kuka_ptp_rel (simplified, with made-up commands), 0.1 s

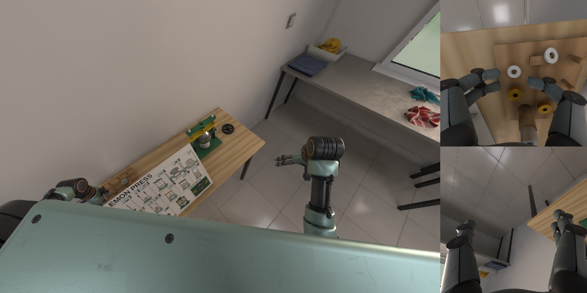R joints 0 7 126 0 -110 -89, 436 -283 264, 27 -11 -96, 1 99 -12, 126, tips 0 -75 146, 12 74 147, -12 74 147. L joints -32 57 74 67 -50 -155, 219 604 35, 0 0 -100, 74 67 0, 40, tips 0 30 129, 12 -27 130, -12 -27 130. Torso joints 896. Base. Camera 120 10 843, 53 6 -85, 12 -99 0

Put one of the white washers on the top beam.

L: PTP_REL {A1 1.13, A2 -1.15, A3 -1.15, A4 -0.85, A5 -0.25, A6 -0.84}
L: GRIP(30.4)
L: SET_index({index_x 0.0, index_y 1.2, index_z 0.0})
L: SET_middle({middle_x 0.0, middle_y 1.2, middle_z 0.0})
